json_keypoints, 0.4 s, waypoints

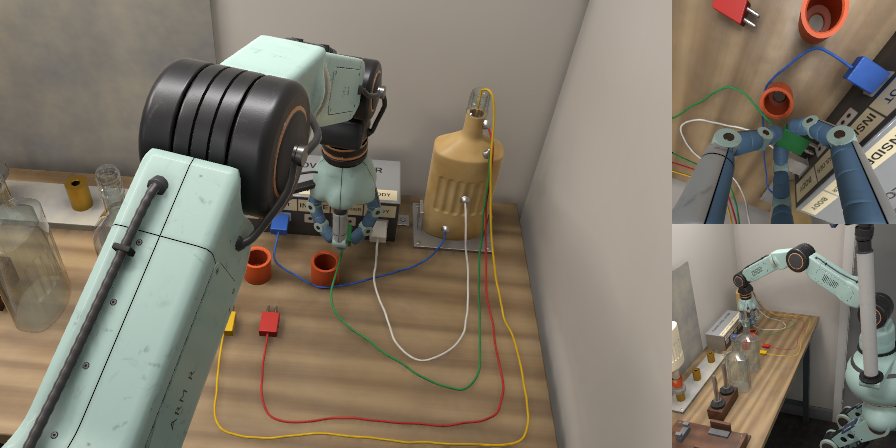R 611 7 66, -4 -4 -100, 97 22 -5, 15, tips 0 -10 142, 17 4 144, -18 5 145. Base. Camera -41 -185 776, 67 21 -71, 33 -94 3
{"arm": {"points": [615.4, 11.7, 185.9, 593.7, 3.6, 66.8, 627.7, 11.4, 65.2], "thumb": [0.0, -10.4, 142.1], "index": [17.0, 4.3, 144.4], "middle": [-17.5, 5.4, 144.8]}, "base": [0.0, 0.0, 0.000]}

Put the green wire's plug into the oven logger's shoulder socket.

{"arm": {"points": [627.6, 13.3, 165.5, 614.5, 6.7, 46.0, 633.9, 11.3, 45.3], "thumb": [0.0, 4.6, 132.9], "index": [-11.1, -6.9, 125.6], "middle": [11.9, -6.6, 125.7]}, "base": [0.1, 0.0, 0.000]}
